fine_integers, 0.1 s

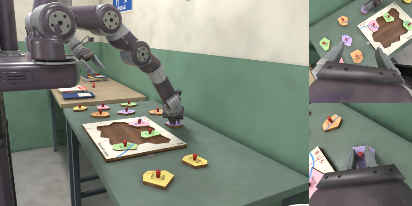R 627 45 33, 48 63 -60, 79 -61 -1, 29. L 319 319 252, 55 -40 -73, -69 -71 -13, 94. Base. Camera -36 -1005 431, 45 86 -25, 89 -46 2
62666,4534,3346,-22510,-11016,-11144,2905,31889,31915,25241,25572,-11063,10719,9400,0,0,0

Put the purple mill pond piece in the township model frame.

62637,4566,3330,-22520,-11020,-11128,0,31877,31915,25243,25574,-11074,10738,9400,-15,-12,-1
